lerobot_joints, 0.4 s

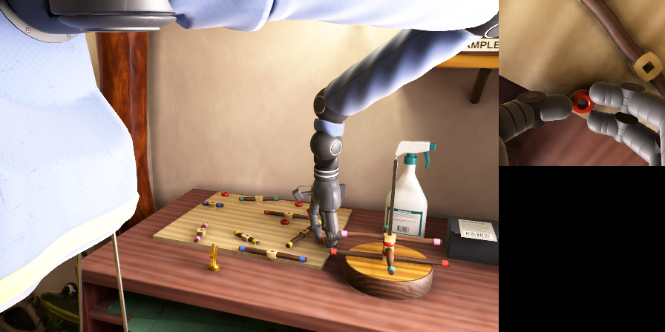R joints 91 44 -121 103 -57 -11 113, 743 -293 21, 12 0 -99, 83 56 10, 14, tips 0 -20 158, 15 16 160, -15 16 159. Torso joints 778. Base. Camera -331 -591 524, 87 42 -27, 43 -90 0
{"j1.pos": 91.2, "j2.pos": 43.9, "j3.pos": -120.7, "j4.pos": 102.8, "j5.pos": -56.9, "j6.pos": -11.4, "j7.pos": 112.9, "grip.pos": 9, "thumb_x.pos": 0.0, "thumb_y.pos": -20.4, "thumb_z.pos": 158.0, "index_x.pos": 15.2, "index_y.pos": 16.2, "index_z.pos": 159.9, "middle_x.pos": -15.2, "middle_y.pos": 16.3, "middle_z.pos": 159.4, "t1.pos": 778.1, "forward.pos": 0.0, "left.pos": 0.0, "turn_left.pos": 0.0}

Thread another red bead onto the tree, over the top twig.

{"j1.pos": 94.8, "j2.pos": 45.5, "j3.pos": -120.3, "j4.pos": 105.5, "j5.pos": -59.3, "j6.pos": -9.4, "j7.pos": 110.9, "grip.pos": 8, "thumb_x.pos": 0.0, "thumb_y.pos": -19.7, "thumb_z.pos": 157.7, "index_x.pos": 15.2, "index_y.pos": 15.5, "index_z.pos": 159.4, "middle_x.pos": -15.2, "middle_y.pos": 15.5, "middle_z.pos": 159.9, "t1.pos": 778.3, "forward.pos": 0.0, "left.pos": 0.0, "turn_left.pos": 0.0}
